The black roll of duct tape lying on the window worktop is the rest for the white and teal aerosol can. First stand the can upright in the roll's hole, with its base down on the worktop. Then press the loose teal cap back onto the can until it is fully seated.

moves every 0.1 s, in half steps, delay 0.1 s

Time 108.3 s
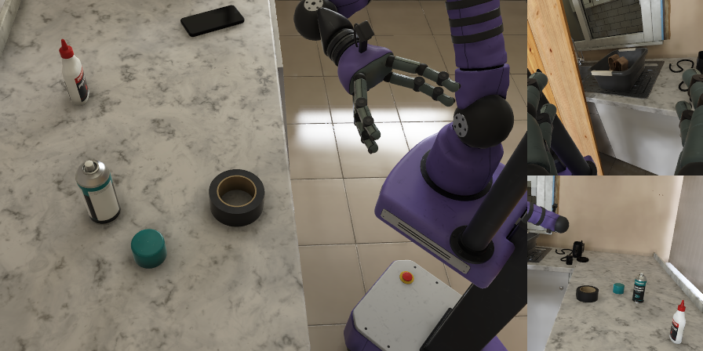C552 R562645396554507416417519448126t518426647i518574647m482574647r482426647e595621494

hold
R494502499502504500500t500506500i500494500m500494500r500506500
R484504496504510498500t500512500i500489500m500489500r500511500
R470508495508520497500t500511500i500489500m500489500r500511500
R458512494513528495500t500509499i500490499m500490499r500510499
R455514491515530496500t500506500i500489500m500489500r500511500
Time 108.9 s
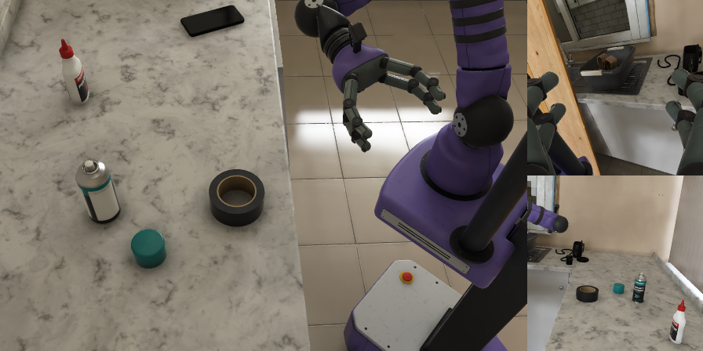C552 R555647395542512410411524462105t518440647i518560647m482560647r482440647e599618491

R453516491515532496500t500505500i500496500m500496500r500504500
R450514493515532496500t500505500i500495500m500495500r500505500
R452514493517532496500t500498500i500494500m500494500r500506500
R452514493515532496500t500510501i500476499m500476499r500524499
R454514493515532496500t500502500i500499500m500499500r500501500
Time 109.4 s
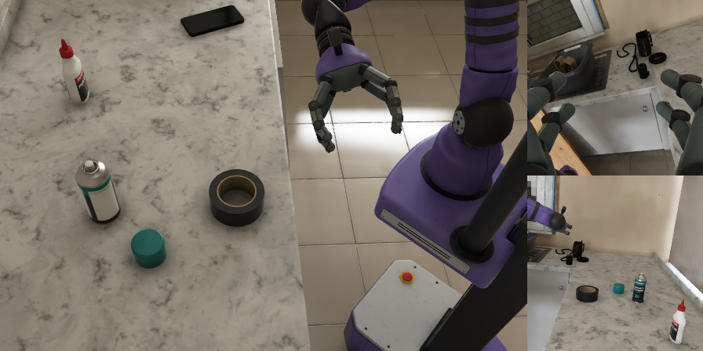C552 R541651393514524404405532494084t518446647i518546647m482546647r482454647e606612483

R452514495515532494500t500508500i500496500m500496500r500504500
R452514493515532496500t500498499i500511500m500511500r500489500
R452514493515532496500
R454514495515532496500
R452514495515532496500
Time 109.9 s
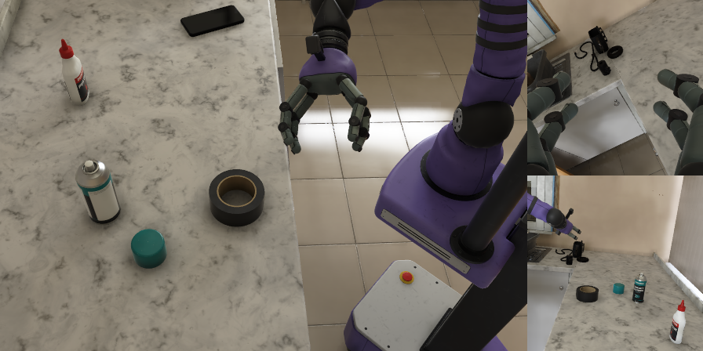C552 R526656391487538408410535527087t518448647i518551647m482551647r482449647e611607469

R452514497515532496500
R452512497515530496500
R452514497515532496500
R452514497515532496500
R454512497515532496500
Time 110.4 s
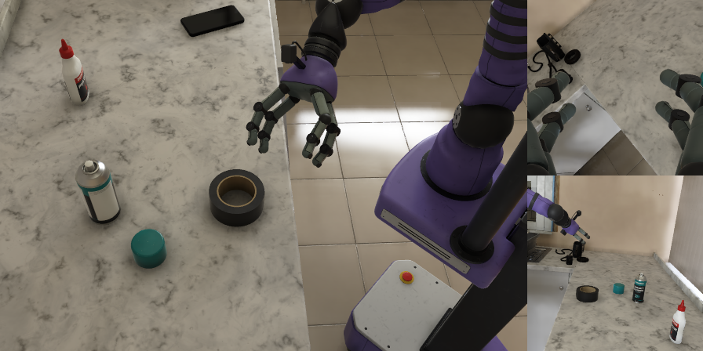C552 R512660391463551422425533557088t518448646i518552647m482552647r482448647e613604456

R452514497515532496500
R452514499517532496500
R452514499517532496500
R452514501515532496500
R446516500515530496500
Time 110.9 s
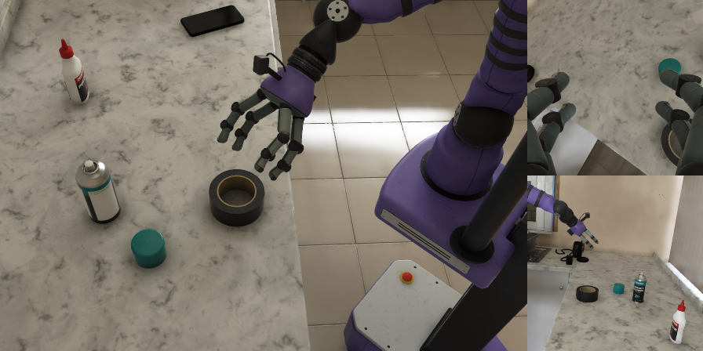C552 R498665391445563445448526581088t518448646i518552647m482552647r482448647e611604443

R438520501515530496500
R425524504512528497500
R413526507510522499500e442536387
R406528512510520497500
R406530514510520497500
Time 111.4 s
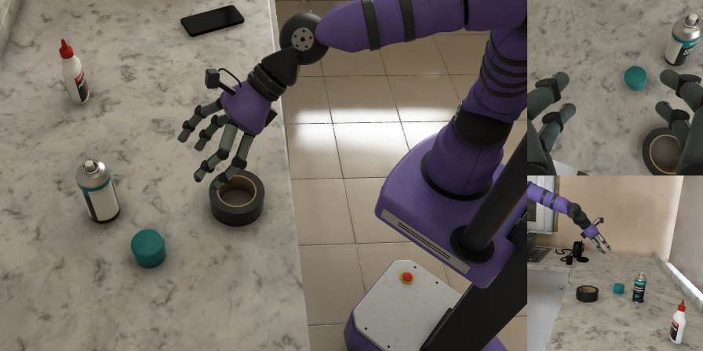C552 R476672394437571467470517594088t518448646i518552647m482552647r482448647e597612414

R406530516510520499500
R408528518508520499500
R407528520508520499500
R407528522510520499500
R407528524510520499500
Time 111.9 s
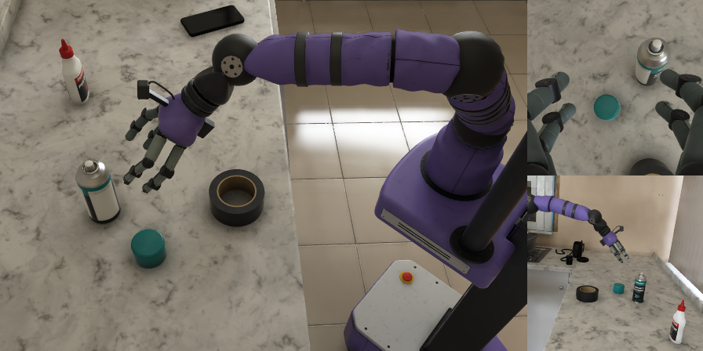C552 R449680400435575487489508599088t518448646i518552647m482552647r482448647e573630401

R407528526508520499500
R417526527508518499500
R429522525506514499500
R444514518504512500500
R458510514504508500500
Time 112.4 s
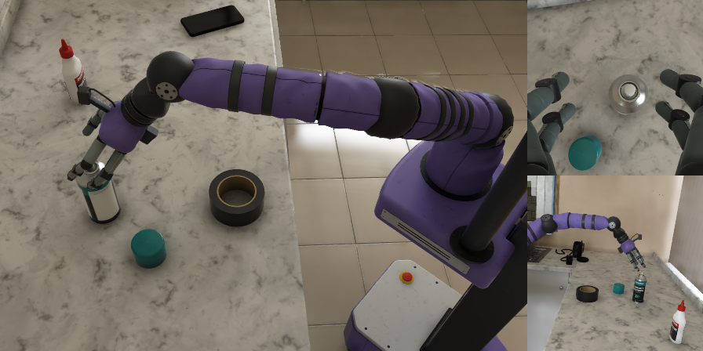C552 R428688407436577502506501600088t518448646i518552647m482552647r482448647e551651404

R477506508504504500500
R492502503
hold
hold
Rt500503500
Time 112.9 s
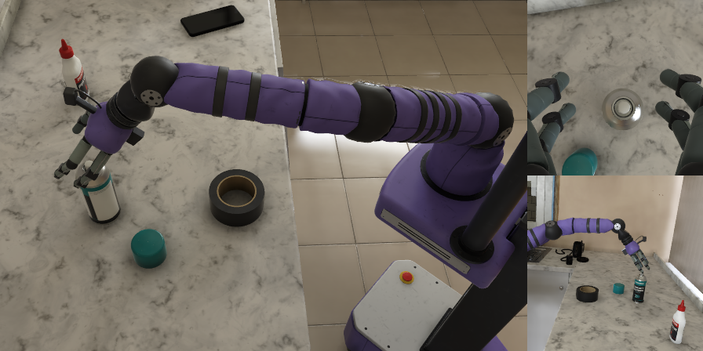C552 R425689408436577505508500600088t518448646i518552647m482552647r482448647e547654407

R504504502498492496500t500508500i500496500m500496500r500504500
R505512507499484492500t500507500
R507518511501478490500t500503500i500496500m500496500r500504500
R511524511501474488500i500495500m500495500r500505500e488502523
R511532509501476488500
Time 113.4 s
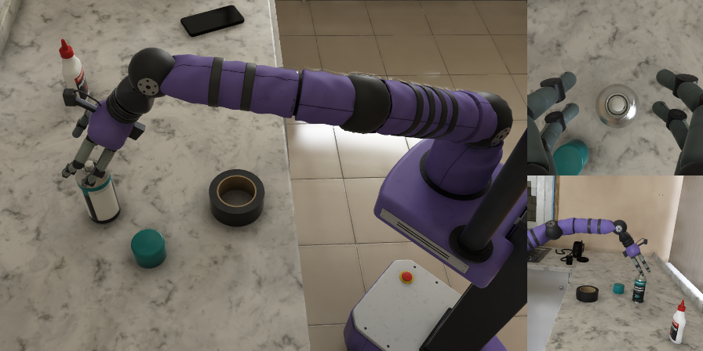C552 R426693411442581496492500600076t518455647i518547647m482547647r482453647e545654412

R506544503501480490500t500501500
R502554498499488494500i500496500m500496500r500504500
R502560496t500508500i500485499m500485499r500515499
R502552496t500502500i500497500m500497500r500503500
R502542502t500499500i500504500m500504500r500496500
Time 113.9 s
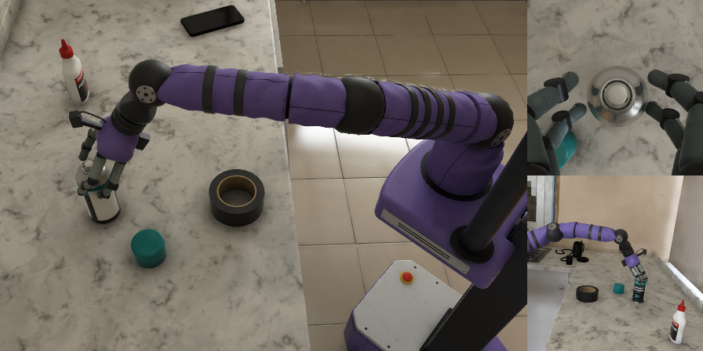C552 R427707409447584490482500598061t518460647i518537647m482537647r482463646e544656411

R499530506i500508500m500508500r500492500
R499518506t500498500i500505500m500505500r500495500
R500508504i500502500m500502500r500498500
R500502502
hold
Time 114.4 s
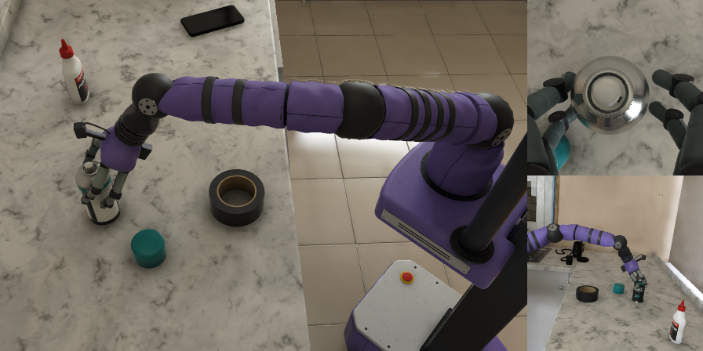C552 R427712410447584490483501598072t518456647i518544647m482544647r482456647e544657410

hold
Rt500503500i500497500m500497500r500503500
Rt500505500i500495500m500495500r500505500
Rt500505500i500495500m500495500r500505500
Rt500499500i500495500m500495500r500499500
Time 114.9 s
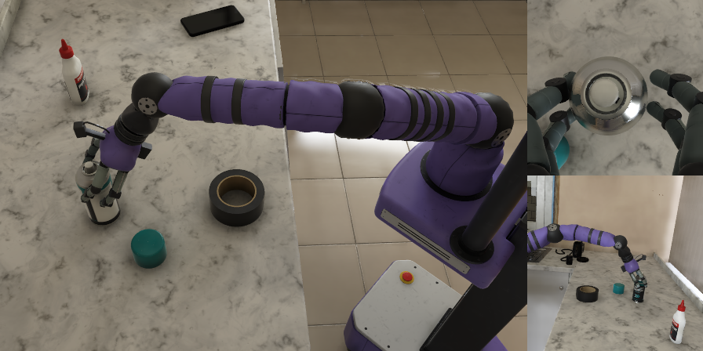C552 R427712411447584490483501598064t518460647i518540647m482540647r482459647e544657411

R502498500t500498500i500495500m500495500r500498500
Ri500495500m500495500
Ri500495500m500495500
R500500498i500495500m500495500
Ri500495500m500495500
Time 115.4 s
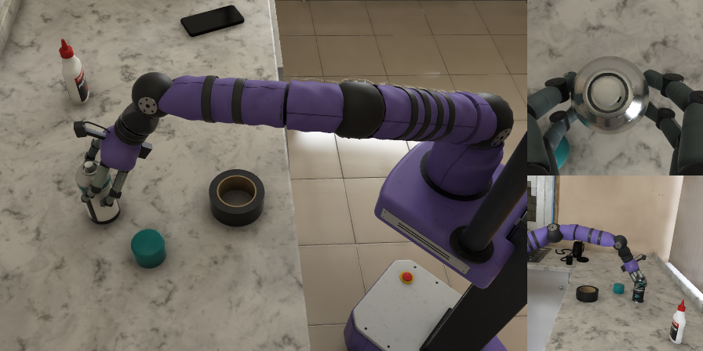C552 R427712411447584490483501598059t518458647i518533647m482534647r482457647e544657411

Ri500495500m500499500
Rt500507499i500492498m500491498r500509499
Rt500514498i500483495m500482495r500520497
R502496500t500519497i500475492m500474492r500528495
R502476500r500526495
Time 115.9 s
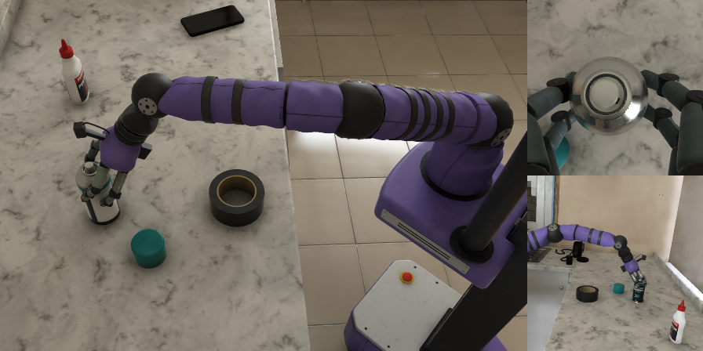C552 R427712411447584490483500598053t519461646i518530646m482531646r482460646e544657410

R506452501
R530434505500498502500i500475492
R558432506e555432472
R584448507
R600472509502498500500
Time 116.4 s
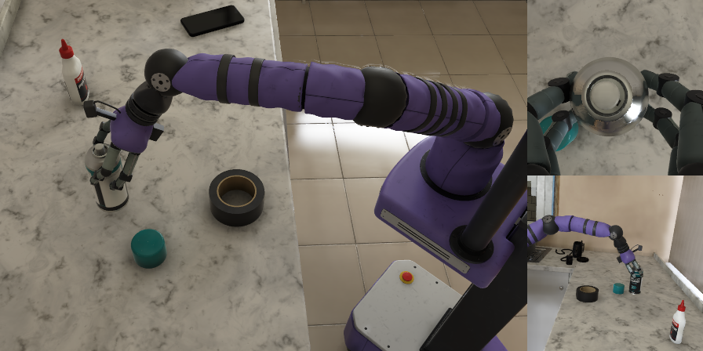C552 R439698412446584489482501598052t519462646i518530646m482531646r482461646e555643406

R605482513
R607484513500498498500
R605484511500498498500
R603484513500498498500
R593486510500498498500e579450514
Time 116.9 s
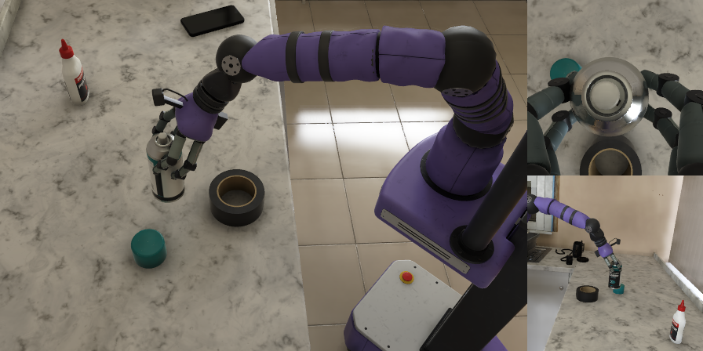C552 R468694415446584488479500598052t519462646i518530646m482531646r482461646e581622406

R578488508e567462513
R556490506e551472515
R540492506e535482514
R522496504500498500500e517492506
Re504498500
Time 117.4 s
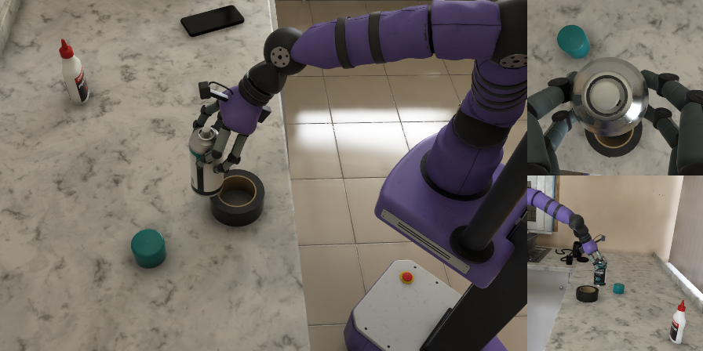C552 R482692417446584488478500598052t519462646i518530646m482531646r482461646e594615410

R500498498500500498500
hold
hold
hold
hold
R514498503
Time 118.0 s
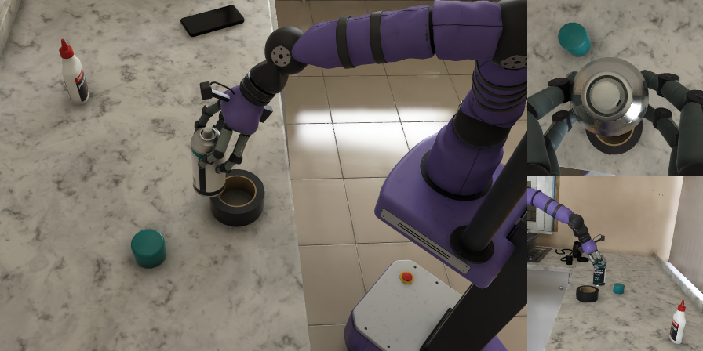C552 R482692416447584488478500598052t519462646i518530646m482531646r482461646e594615409

R528500505
R537500508500500498500
R542502506e533480530
R542508506e532478540
R537512508500500498500e525484533
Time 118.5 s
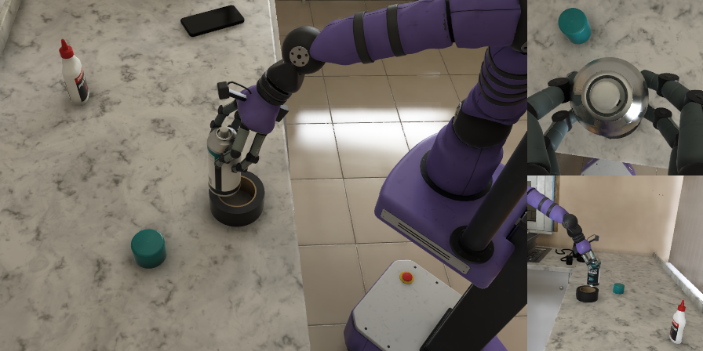C552 R492693418448584488478501598052t519462646i518530646m482531646r482461646e602610416

R526524505
R512536501
R504540500
R502542502
R502542500
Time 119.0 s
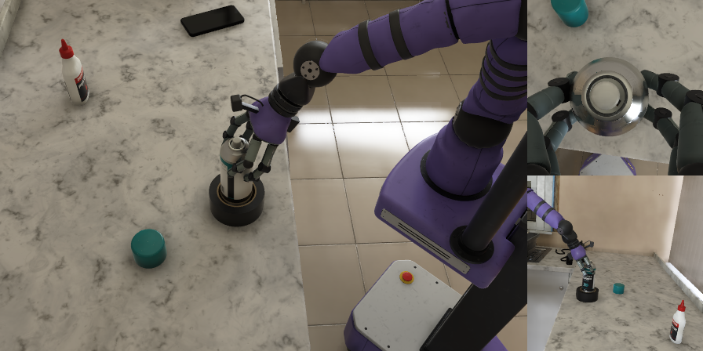C552 R495703419449585488478501598052t519462646i518530646m482531646r482461646e600610418

R500540500
R500534500
R500524500
R502516500
R502510500
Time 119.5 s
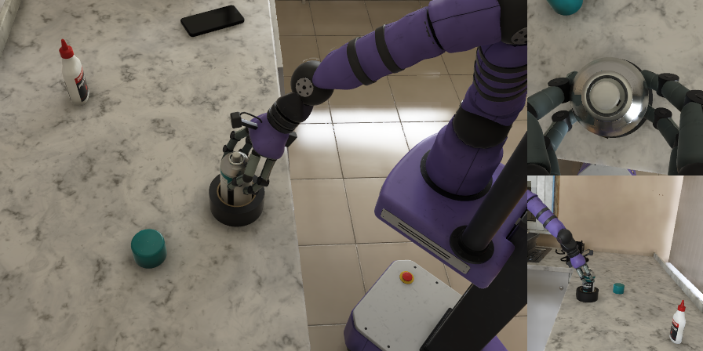C552 R495712419449585488478501598052t519462646i518530646m482531646r482461646e595611418

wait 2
Rt500512498i500482495m500481495r500519497
Rt500504500i500494499m500493499r500507500
R500500500t500499500i500501500m500501500r500499500
R500496500t500499500i500501500m500501500r500499500
R502486500t500499500i500501500m500502500r500499500
R500470498t500498500i500502500m500502500r500498500
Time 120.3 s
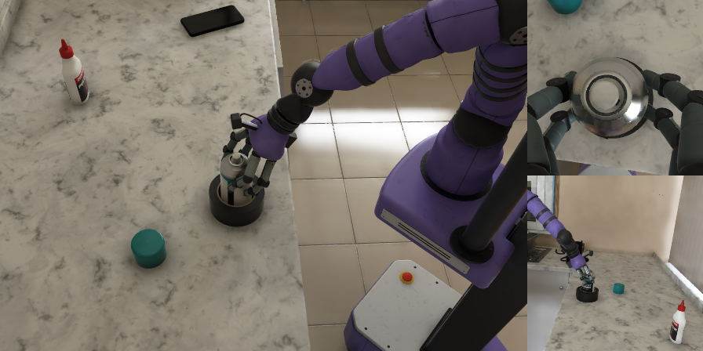C552 R495711419449585488478501598056t519459646i518532646m482533646r482458647e596611418

R488456495t500495500i500507500m500507500r500495500
R473454491502500498500t500490500i500519500m500516500r500490500
R448476480502496496500i500516500m500517500
R427504472503494492500t500496500m500511500r500496500
R415520471503494492500m500504500e415556447
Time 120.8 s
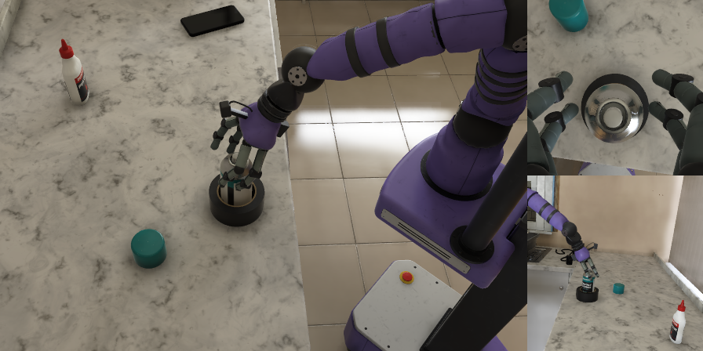C552 R487703416451586488476500597083t519450646i518548647m482549647r482449647e590616411

R415524467501494492500r500501500e416560455
R422524461501494492500m500499500e421562465
R426524454503492492500
R436522441503494494500
R447522434501496494500
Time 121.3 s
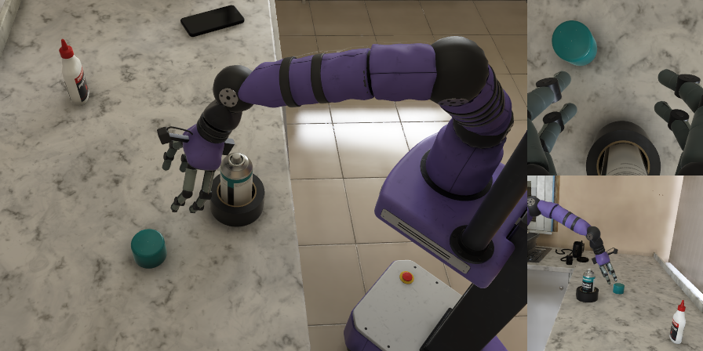C552 R465710404460591488470500595084t519450647i518550646m482550647r482450647e569633400

R461518435501496494500
R474514441500496496500
R487510452500496498500
R494506465
R498502484500498500500
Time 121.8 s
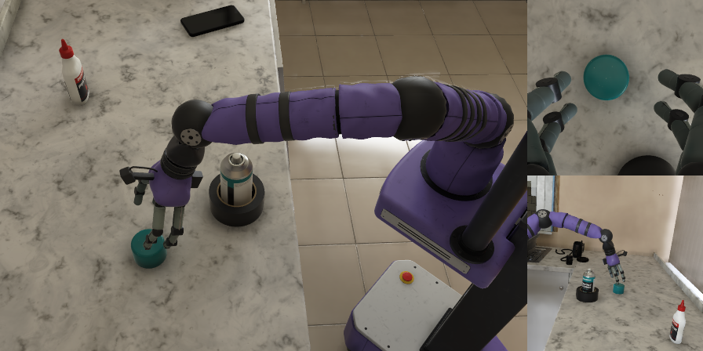C552 R457715389465593488467500594084t519450647i518550646m482550647r482450647e561644396

R501500494
R500500500
hold
R500500500t499503500i500497500m500497500r500503500
R494512497t499505500i500495500m500495500r500505500
R490528497i500495500m500495500r500505500
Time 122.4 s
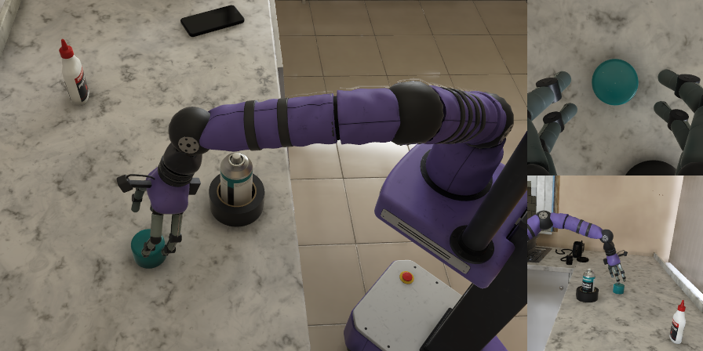C552 R456715387464593487466500594081t518451647i518549646m482549647r482451647e560645396

R488542497t500503500r500504500e485528490
R490548497i500498500m500498500
R494546497t500498500i500498500m500498500
R498536500t500503500i500491500m500491500r500509500
R500524500t500501500i500499500m500499500r500501500
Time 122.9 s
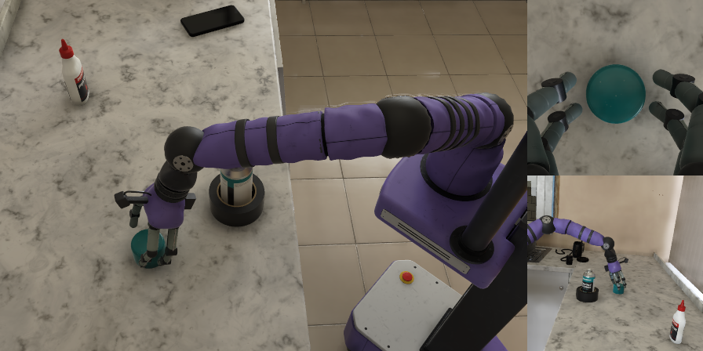C552 R454727386465593487466500594073t518454647i518544646m482544647r482456647e557651394

R500516500i500502500m500502500
R500508500r500496500
hold
hold
hold
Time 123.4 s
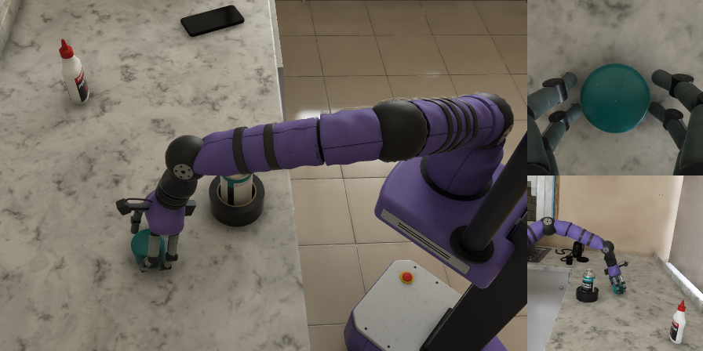C552 R454730386464593487466500594072t518456647i518544646m482544647r482456647e557652394

hold
Rt500505500i500495500m500495500r500505500
hold
Rt500505500i500495500m500495500r500505500
Rt500505500i500495500m500495500r500505500
Rt500505500i500495500m500495500r500505500
Rt500505500i500495500m500495500r500505500
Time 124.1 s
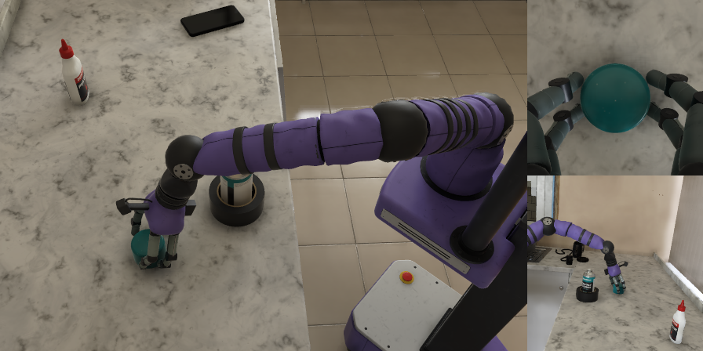C552 R454730386464593487466500594057t518464647i518536646m482537647r482463647e557652394

Rt500505500i500495500m500495500r500505500
Rt500501500i500499500m500498500r500502500
Rt500506499i500491499m500490499r500509499
Rt500511497i500483496m500482496r500517496
Rt500514497i500479495m500478495r500522495
Rm500480495r500521495
R502488500
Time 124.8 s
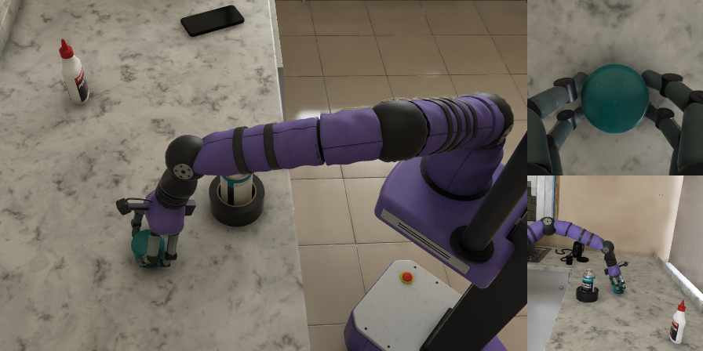C552 R454730386464593487466500594048t518468646i518532646m482533646r482467646e557652394

R502470502
R509450507500502500500
R520434516
R533424526500504500500
R543426535500506498500e546448505
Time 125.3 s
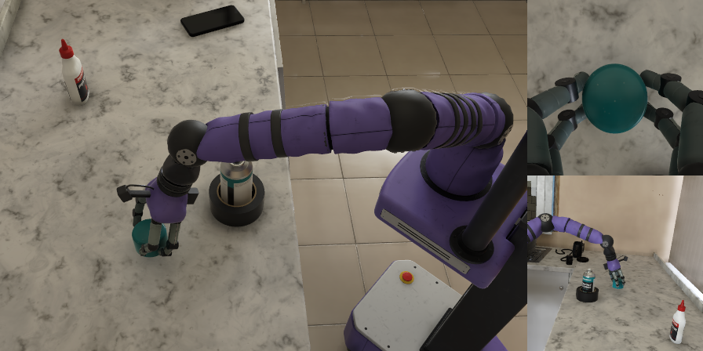C552 R457718389464593488468500595047t518469646i518532646m482532646r482467646e563642396

R546432537500508498500
R548434537500508500500
R548432539500506500500
R548432539500506498500
R543438535500506498500
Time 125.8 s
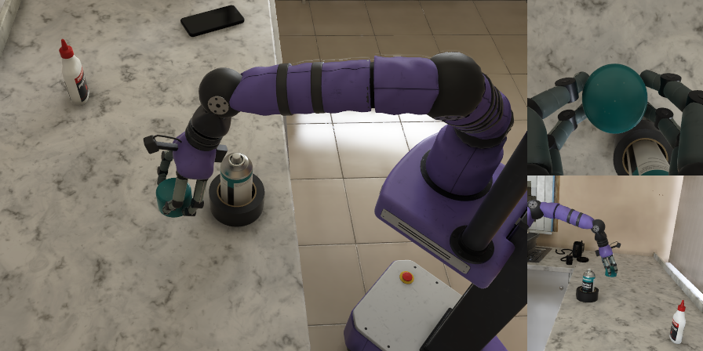C552 R470698399463592490474500597047t518469646i518532646m482532646r482467646e577628400

R537446530502506498500
R532458524
R522468518500502500500
R513480511500502500500
R506492505
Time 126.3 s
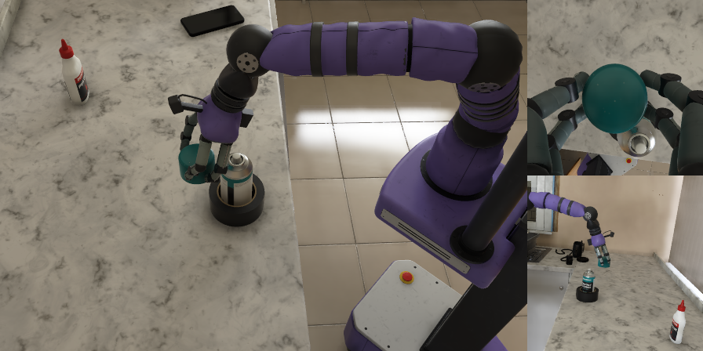C552 R478686407463593491478500598047t518469646i518532646m482532646r482467646e584621405

hold
hold
hold
R513500507e510496497
R528500519
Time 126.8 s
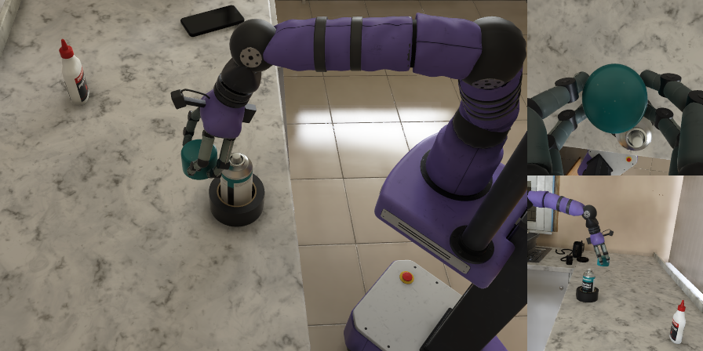C552 R480686407463593492478500598047t518469646i518532646m482532646r482467646e586620404

R537498526
R541498529
R543500529
R543504529
R537516526
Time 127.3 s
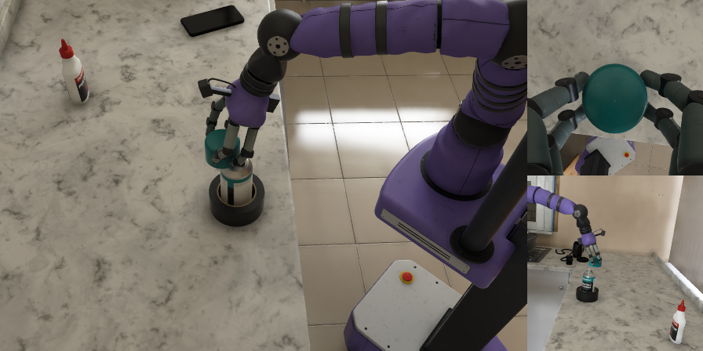C552 R491686415463593492478500598047t518469646i518532646m482532646r482467646e596614411

R530528521
R517534512
R506534503
R502532500
R500526500
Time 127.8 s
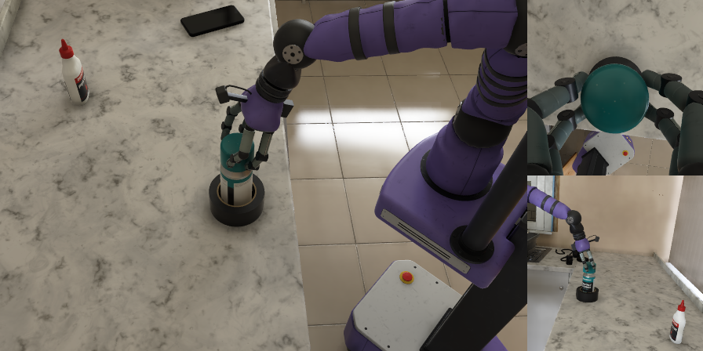C552 R495695418463593492478500598049t518468646i518532646m482533646r482466647e597612412

R500520502
R500516500
R502516498e495506489
R502524498
R502528500
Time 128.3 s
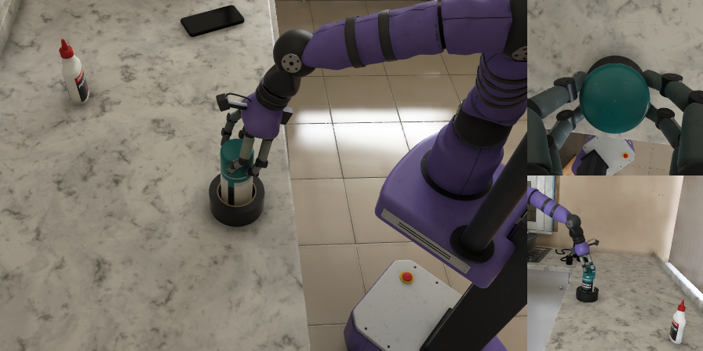C552 R495698418462592492478500598050t519467646i518533646m482534646r482466646e596613411

R502532500
R502532498
R502530498
R502520498
R502510498
R502504498
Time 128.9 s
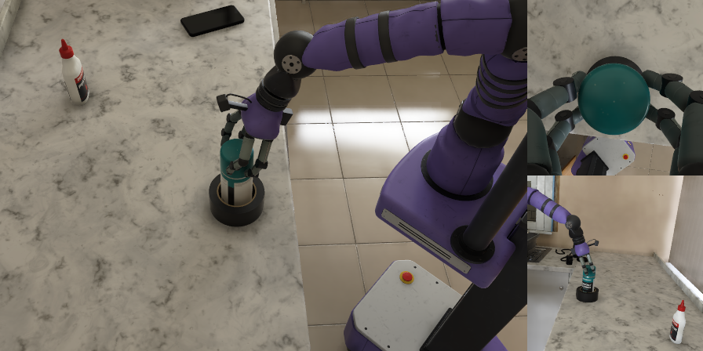C552 R495698418463592492478500598050t519467646i518533646m482533645r482465646e596613411

R502498498
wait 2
R500498500t500510498i500485497m500485497r500516497
Rt500503499i500495499m500495499r500505499
R500496500t500499500i500501500m500501500r500499500
Rt500499500i500501500m500501500r500499500
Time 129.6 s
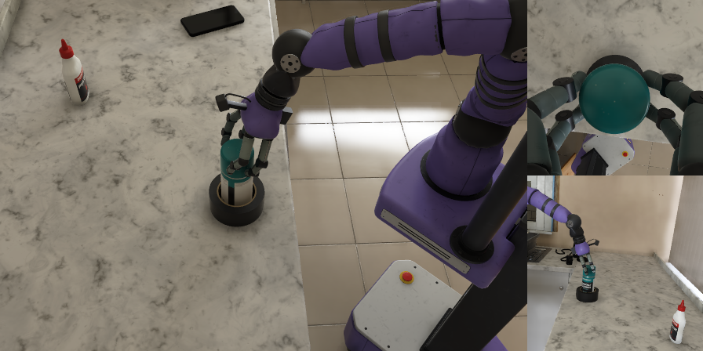C552 R495698418464593492478500598053t519465646i518534646m482535646r482464646e596613411

R500494500t500499500i500501500m500501500r500499500
R500492500t500498500i500502500m500502500r500498500
R502480500t500494500i500506500m500506500r500495500
R504464500t500488500i500512500m500511500r500489500
R516448504t500485500i500515500m500515500r500485500
